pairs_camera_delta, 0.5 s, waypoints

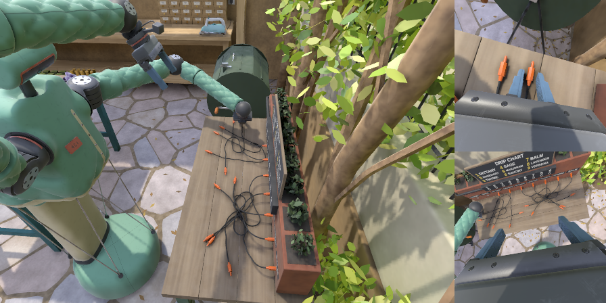R -195 -246 825, 51 66 56, -8 68 -73, 110. L 95 -193 1594, 3 19 98, 100 2 -3, 25. Base. Camera 1761, -1 -73 -68

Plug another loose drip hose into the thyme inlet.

R: position x=+0 y=+0 z=+0 | L: position x=+0 y=-1 z=+1 rotation rx=-0.2 ry=-0.1 rz=+0.1 grip=-24 | base forward=+0 left=-1 turn_left=+0.0
